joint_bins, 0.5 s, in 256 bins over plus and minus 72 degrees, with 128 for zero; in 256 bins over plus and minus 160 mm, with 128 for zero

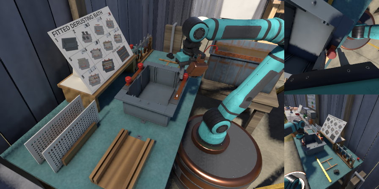R joints -42 -31 117 0 94 -97, 271 189 154, 0 0 -100, -66 -75 0, 37. Base. Camera 84 910 639, 39 -65 -65, -86 -52 0

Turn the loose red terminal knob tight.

128 128 128 128 129 92 85 128 128 128
